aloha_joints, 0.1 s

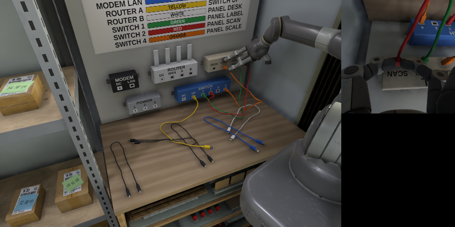R joints 80 84 86 66 -92 63 -112, 700 -515 226, 58 -4 -82, 17 98 8, 7, tips 0 -17 157, 30 127 155, 0 13 160, -30 128 153. Torso joints 883. Base. Camera 2 438 711, 68 -44 -59, -56 -82 -4
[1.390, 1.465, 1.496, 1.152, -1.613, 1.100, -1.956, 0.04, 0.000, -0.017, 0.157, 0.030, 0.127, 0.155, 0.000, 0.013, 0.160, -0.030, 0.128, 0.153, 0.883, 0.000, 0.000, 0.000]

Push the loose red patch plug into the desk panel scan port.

[1.389, 1.463, 1.493, 1.156, -1.617, 1.096, -1.942, 0.11, 0.000, -0.025, 0.158, 0.030, 0.124, 0.158, 0.000, 0.023, 0.160, -0.030, 0.125, 0.156, 0.883, 0.000, 0.000, 0.000]
